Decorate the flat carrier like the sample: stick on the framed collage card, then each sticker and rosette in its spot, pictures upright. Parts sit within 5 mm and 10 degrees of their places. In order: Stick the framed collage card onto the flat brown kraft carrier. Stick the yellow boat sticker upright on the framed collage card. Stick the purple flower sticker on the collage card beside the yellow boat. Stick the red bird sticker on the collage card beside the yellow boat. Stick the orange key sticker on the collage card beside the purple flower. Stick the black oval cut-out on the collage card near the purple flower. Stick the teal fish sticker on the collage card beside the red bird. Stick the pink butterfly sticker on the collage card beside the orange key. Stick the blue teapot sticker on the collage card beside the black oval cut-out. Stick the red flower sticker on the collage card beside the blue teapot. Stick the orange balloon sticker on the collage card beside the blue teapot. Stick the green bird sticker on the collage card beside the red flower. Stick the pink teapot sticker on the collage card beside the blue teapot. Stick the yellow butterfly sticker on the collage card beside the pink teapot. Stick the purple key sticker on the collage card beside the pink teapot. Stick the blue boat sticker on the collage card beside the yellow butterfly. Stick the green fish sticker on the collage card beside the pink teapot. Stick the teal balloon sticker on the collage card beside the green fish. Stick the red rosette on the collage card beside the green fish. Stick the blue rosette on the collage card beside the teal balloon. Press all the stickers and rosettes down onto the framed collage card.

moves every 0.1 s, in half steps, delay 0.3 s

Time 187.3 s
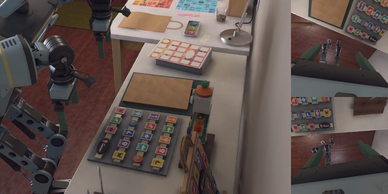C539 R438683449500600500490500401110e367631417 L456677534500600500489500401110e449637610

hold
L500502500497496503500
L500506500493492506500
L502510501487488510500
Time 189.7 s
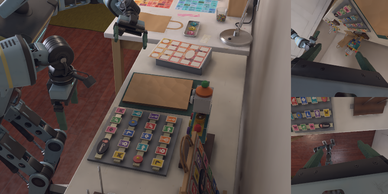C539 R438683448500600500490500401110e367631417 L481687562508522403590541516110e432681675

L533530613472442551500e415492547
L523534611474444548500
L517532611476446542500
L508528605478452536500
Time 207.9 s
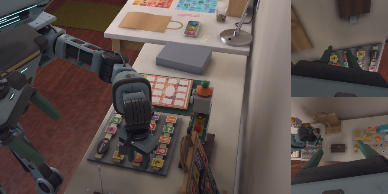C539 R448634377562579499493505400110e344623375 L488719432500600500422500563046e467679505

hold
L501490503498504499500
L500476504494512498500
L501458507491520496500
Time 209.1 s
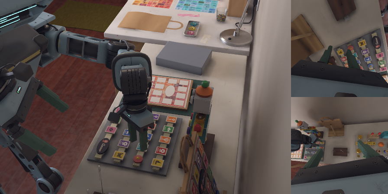C539 R452631378565576502497505400110e346624375 L489702435504599486444514582046e473673515

L499452517485532494500e511486537
L499458519483532493500
L498462521483532493500
L500464522485532494500
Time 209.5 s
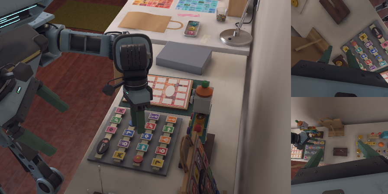C539 R452631378565576502497505400110e346624375 L489686438504596471471529591046e475669523

L500464522485534494500
R500500500 L498464521485534494500
L497462523485532494500
L497460523483532493500
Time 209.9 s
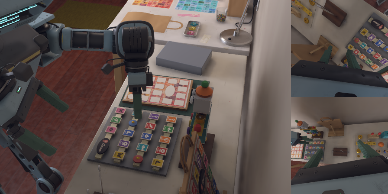C539 R452631378565576502497505400110e346624375 L488677443501591459496541591046e477668530

L497462523483534493500
L497462523485534494500
L497462523485534494500
L497462523483532493500
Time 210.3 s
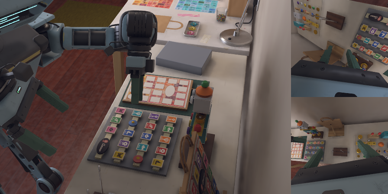C539 R452631378565576502497505400110e346624375 L488669447495587451518549585046e478668536

L497464523485530494500
L497464523485530494500
L496464520485530494500
L498474516489524495500
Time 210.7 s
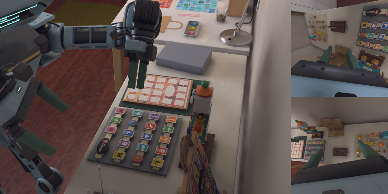C539 R452631378565576502497505400110e346624375 L487660453485580442544558568046e479668540

L498484510494516498500
L498492504
hold
L500500500500500500500
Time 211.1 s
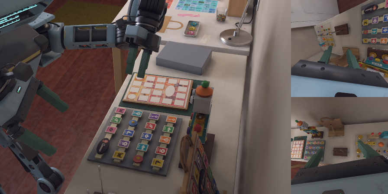C539 R452631378565576502497505400110e346624375 L486653458476575438560562551046e479668542

hold
B501500499
B509500492
B524500480
L506504496500500500500 B539499469
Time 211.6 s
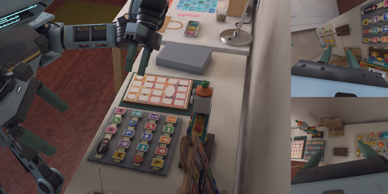C539 R452631378565576502497505400110e346624375 L486652458474574438562562549046e479667541

B548498462
B549498462
B541499468
B525499480
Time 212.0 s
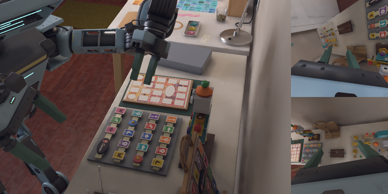C539 R452631365565576497490505401110e347624370 L492651443470574440565562544046e488667529

L492494508
hold
hold
hold
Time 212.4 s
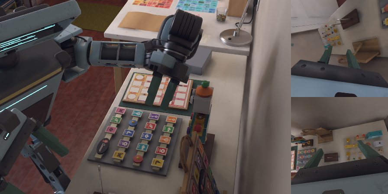C539 R455632347565576492482506402110e349624361 L500652421465574443568562539046e505667505

hold
hold
hold
hold
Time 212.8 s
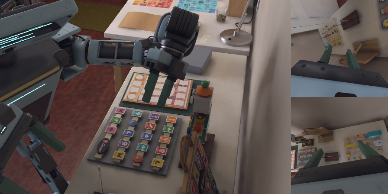C539 R453631349565576492482505402110e349624361 L499652423466574443568562539046e504667506

hold
hold
L507500499
L515500495
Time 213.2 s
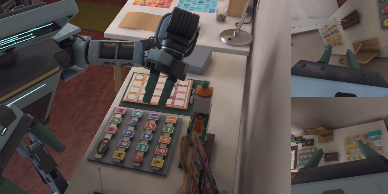C539 R453631348565576492482505402110e349624361 L499652423465574443568562539046e504667506

L527500492
L537502489
L545502486
L549500486
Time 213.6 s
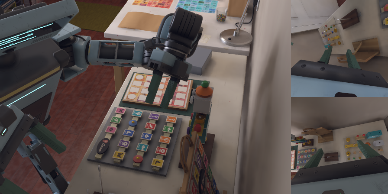C539 R453631348565576492482505402110e349624361 L501652422465574443568562539046e504667505

L552498485
L549500486
L545502486
L541502489
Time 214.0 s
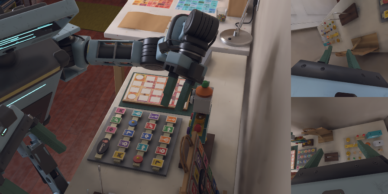C539 R453631348565576492482505402110e349624361 L512651419465574443568562539046e503664501

L530500491
L519500495
hold
L503500499
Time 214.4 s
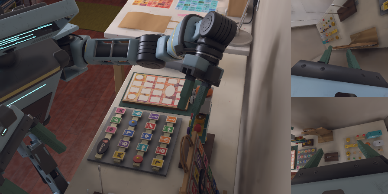C539 R453631348565576492482505402110e349624361 L521652416465574443568562539046e500658496

hold
L500500500
B499500501
B490500507
B475500519
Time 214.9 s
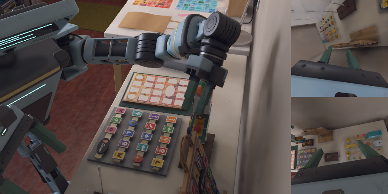C539 R453631348565576492482505402110e349624361 L523652416465574443568562539046e499656494

B461499530
B452499537
B450499538
B457499533
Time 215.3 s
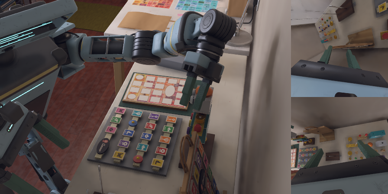C539 R454632355565576495486506401110e348624363 L521653425467574442567562542046e495656500

B471500522
B489500509
hold
hold
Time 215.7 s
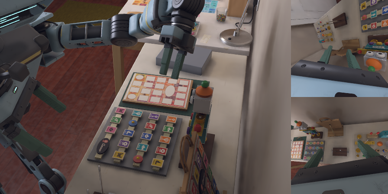C539 R450631379566576501496505400110e346624375 L509651456474574438562562548046e477656527

hold
hold
hold
hold
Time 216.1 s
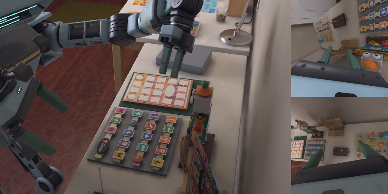C539 R452632378565576502497505400110e345624376 L510652456474574438562562549046e474656530

hold
hold
hold
L500500500513466527500
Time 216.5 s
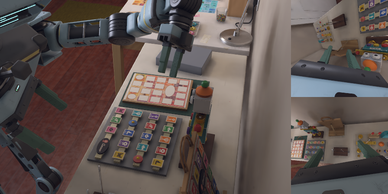C539 R451631379565576502497505400110e345624376 L509652456475574438562562549046e474656530

L500500500524432556500
L500500500527420565500
L500500500529418566500
L500500500529420566500
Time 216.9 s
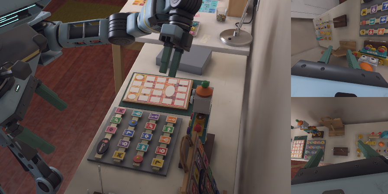C539 R451631379565576502497505400110e345624376 L509652456475574438551565557046e474656530

L500500500527420565500
Re500500500 L500500500529420566500e500496506
L500502500528424562500
L498504499518448540500
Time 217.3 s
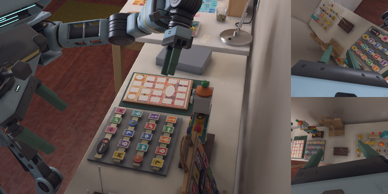C539 R451631379565576502497505400110e345624376 L509652456475574438466553578046e474656530

L494508498508472516500
L491516496508478508500
L487524495510474506500
L485528494512470507500
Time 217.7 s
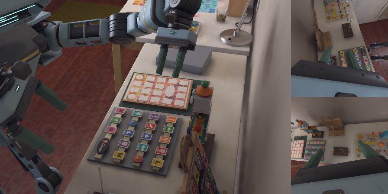C539 R451631379565576502497505400110e345624376 L509652456476575438420521556046e474656531

L483530493512468507500
L483530493512466507500
L483528495511466509500
L483528495511466509500
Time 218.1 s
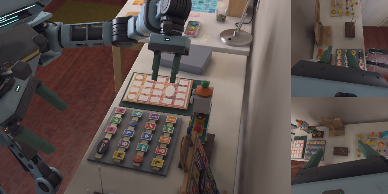C539 R451631379565576502497505400110e345624376 L506658455484578440409512540046e476662535

L483530495513466510500e502506512
L483530495513468510500
L483528495511468509500
L483528495512468507500
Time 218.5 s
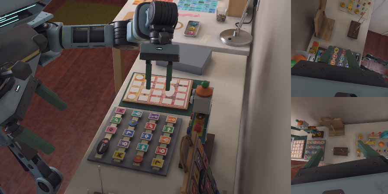C539 R451631379565576502497505400110e345624376 L502664454494583444401503515046e477666538

L483528495514468508500
L481530494513466510500
L481530494511466509500
L480530496511466509500
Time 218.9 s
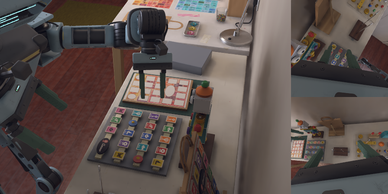C539 R451631379565576502497505400110e345624376 L499671452502588452401496490046e477667539

L480528496513466510500
L482528497514466508500
L480528496514468508500
L480530496511468509500e497498486
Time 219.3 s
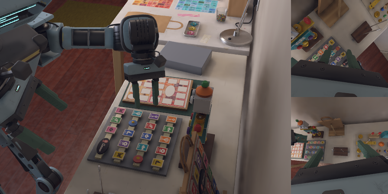C539 R451631379565576502497505400110e346624376 L494677451506592461407491464046e477669537

L484530496511466509500e498488490
L491538496511468509500e498490490
L502550496512470507500e497506486
L514564497512470507500e497520486
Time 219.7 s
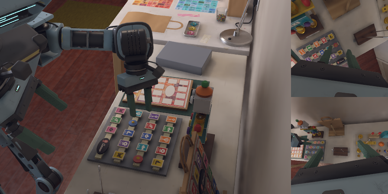C539 R451631379565576502497505400110e345624376 L490684450508596472420490441046e476669533

L525578497511470509500e497530486
L531580498510470508500e497532481
L531580498510470506500e495530481
L530580495510472506500e493526475
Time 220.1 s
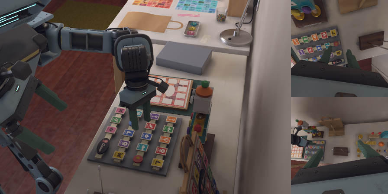C539 R451631379565576502497505400110e345624376 L492696449507598483437492423046e476670530

L529580497510472506500
L529576497510472506500
L527574498510474506500
L520554498507480503500
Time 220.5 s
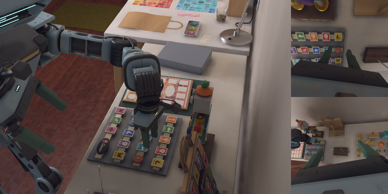C539 R451631379565576502497505400110e345624376 L499714449504600492456495410046e475676526

L512532498506488502500
L505514498
hold
hold
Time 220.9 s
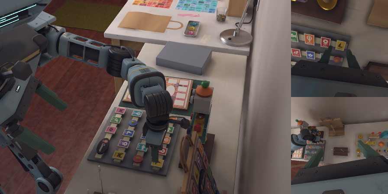C539 R451631379565576502497505400110e345624376 L504728448500600500473500404046e472682519

hold
L498512499
L495524496
L495530496
L499526497
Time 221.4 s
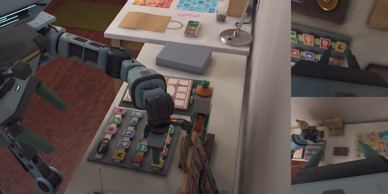C539 R451631379565576502497505400110e345624376 L504729448500600500474500404046e471682517

L500518500
L498510499
L500504500
L500502500
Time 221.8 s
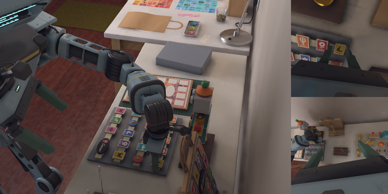C539 R451631379565576502497505400110e345624376 L504735447500600500474500403046e471685517

hold
L500500500500500500483
hold
hold
hold
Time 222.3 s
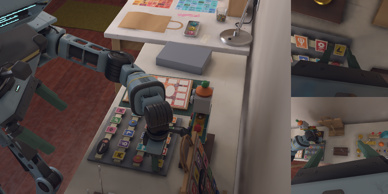C539 R451631379565576502497505400110e345624376 L504736447500600500474500404046e471686517

hold
L500500500500500500494
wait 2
L500490500
L499478502
L504464512
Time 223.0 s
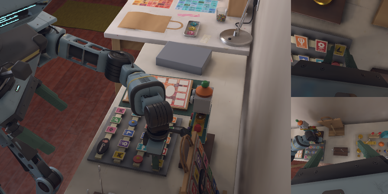C539 R451631379565576502497505400110e345624376 L504736447500600500474500404033e471686517

L507460529
L516472556e522486557
L523486581
L527496598
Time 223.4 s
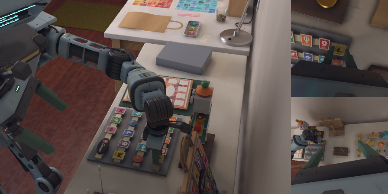C539 R451631379565576502497505400110e345624376 L504731448500600500474500404033e472684518

L527500602499498502500
L527500607
L528500605
L528500605502498501500e498494588
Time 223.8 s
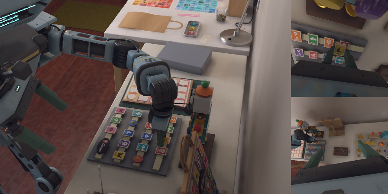C539 R451631379565576502497505400110e345624376 L509727468500600500474500403033e476683534

L529500603
L529500603
L530500606
L534498605500498500500
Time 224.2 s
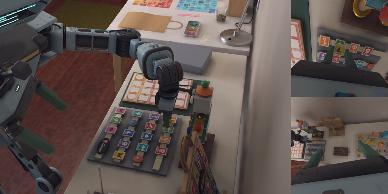C539 R451631379565576502497505400110e345624376 L515727491500600500475500403033e477684555

L536500606
L535500603
L534500605e481486557
L534500605501498498500
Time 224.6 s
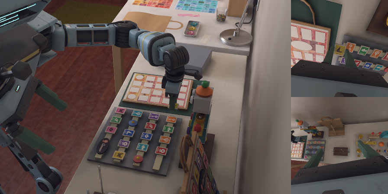C539 R451631379565576502497505400110e345624376 L521727514500600500476500403033e474683572

L535500603
L531504593502498501500
L525508575
L518510551
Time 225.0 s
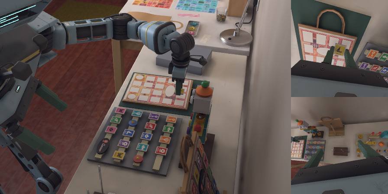C539 R451631379565576502497505400110e346624376 L529727537500600500477500403033e469681584

L509510525
L502506510
hold
hold
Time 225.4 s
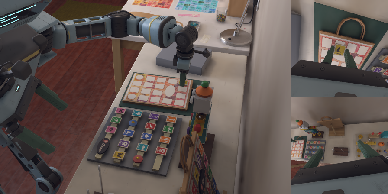C539 R451631379565576502497505400110e345624376 L534729552500600500478500402033e467681589

L499514497
L498528495
L498532495498500499500
L500528496
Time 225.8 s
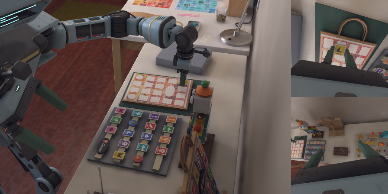C539 R451631379565576502497505400110e345624376 L534730552500600500478500402033e466681590

L500520500
L500512500
L500506500
hold
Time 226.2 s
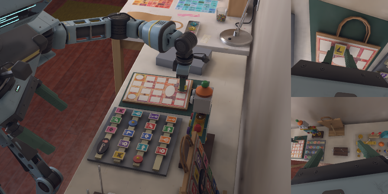C539 R451631379565576502497505400110e346624376 L534736551500600500478500402033e466683590

L500502500
L500502500500500500510
L500500500500500500504
hold
L500500500
hold
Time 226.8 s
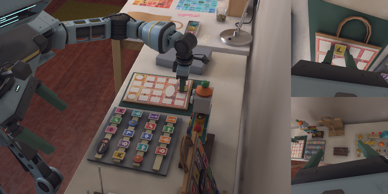C539 R451631379565576502497505400110e346624376 L534737551500600500478500402033e466684590

hold
L500490500
L498478499
L498464495
L492456488e502480501
